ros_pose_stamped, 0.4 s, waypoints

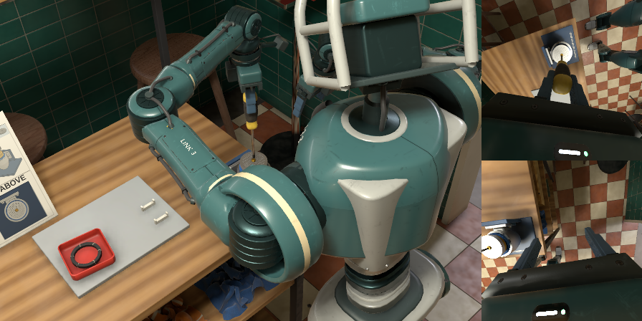R 447 -300 190, 28 3 -96, 8 -100 -1, 86. L 437 -90 312, -2 -2 -100, -86 51 1, 29. Base. Camera -403 612 1172, 57 -45 -69, -66 -75 -5
right_pose: {position: {x: 0.4475, y: -0.3002, z: 0.1896}, orientation: {x: -0.989, y: -0.041, z: -0.139, w: 0.009}}
right_gripper: {position: 0.0859}
left_pose: {position: {x: 0.4375, y: -0.0897, z: 0.3121}, orientation: {x: 0.495, y: -0.869, z: 0.004, w: 0.012}}
left_gripper: {position: 0.0290}
base: {forward: 0.0000, left: 0.0000, turn_left: 0.000}

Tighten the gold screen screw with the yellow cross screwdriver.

right_pose: {position: {x: 0.4476, y: -0.3003, z: 0.1895}, orientation: {x: -0.989, y: -0.041, z: -0.140, w: 0.008}}
left_pose: {position: {x: 0.4385, y: -0.0902, z: 0.3059}, orientation: {x: 0.344, y: -0.939, z: 0.005, w: 0.013}}
left_gripper: {position: 0.0003}
base: {forward: -0.0001, left: 0.0001, turn_left: 0.000}
